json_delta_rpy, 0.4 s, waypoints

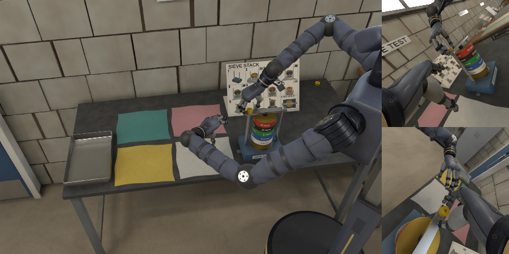R 501 52 286, 0 0 -100, 48 88 0, 46, tips 15 17 124, 24 77 125, 7 77 126, -10 40 66, -21 40 59. L 553 206 223, 2 -58 -82, -3 82 -58, 96, tips 15 12 123, 21 -106 124, 4 -106 125, -13 -107 122, -28 -104 102. Base. Camera -143 1088 1324, 51 -51 -69, -73 -69 -3

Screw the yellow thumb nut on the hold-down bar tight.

{"right": {"position": {"x": 1.2, "y": 0.7, "z": 0.1}, "rotation": {"roll": -0.1, "pitch": -0.1, "yaw": 28.2}, "grip": 0.48, "thumb": {"thumb_x": -0.2, "thumb_y": 0.4, "thumb_z": 0.0}, "index": {"index_x": -0.3, "index_y": 0.3, "index_z": 0.0}, "middle": {"middle_x": 0.0, "middle_y": 0.1, "middle_z": 0.0}, "ring": {"ring_x": 0.0, "ring_y": 0.2, "ring_z": -0.9}, "little": {"little_x": -0.6, "little_y": 0.1, "little_z": -0.4}}, "left": {"position": {"x": -0.2, "y": -0.2, "z": -0.1}, "rotation": {"roll": 0.2, "pitch": 0.0, "yaw": 0.3}, "index": {"index_x": 0.0, "index_y": 0.1, "index_z": 0.0}, "middle": {"middle_x": 0.0, "middle_y": 0.1, "middle_z": 0.0}}, "base": {"forward": 0.0, "left": 0.0, "turn_left": -0.1}}
